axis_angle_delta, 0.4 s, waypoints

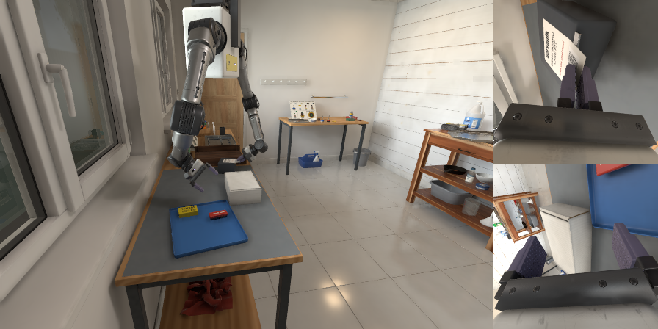R 39 -262 147, 74 13 -66, -58 -36 -73, 94. L 75 235 84, -80 -10 -59, 58 7 -81, 7. Base. Camera 404 -1204 605, -18 92 -35, 98 20 2

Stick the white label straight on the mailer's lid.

right position: 0.0 0.0 0.0
left position: 0.0 0.0 0.1; gripper: 0.0
base: 0.0 0.0 0.0
